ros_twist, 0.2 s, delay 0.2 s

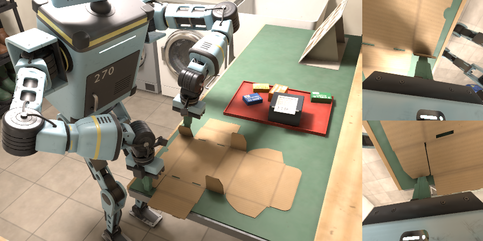R 462 -219 838, 0 -1 -100, 98 21 0, 0. L 396 68 873, -12 -2 -99, -97 -22 12, 0. Base. Camera 1069 -723 1662, -54 60 -59, 77 63 -5

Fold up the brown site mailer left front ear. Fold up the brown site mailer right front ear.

right_twist: {linear: {x: 0.000, y: 0.000, z: 0.000}, angular: {x: 0.00, y: 0.00, z: 0.00}}
right_gripper: {position: 0.000}
left_twist: {linear: {x: 0.003, y: -0.008, z: -0.050}, angular: {x: 0.01, y: -0.01, z: 0.00}}
left_gripper: {position: 0.000}
cmd_vel: {linear: {x: 0.000, y: 0.000}, angular: {z: 0.00}}
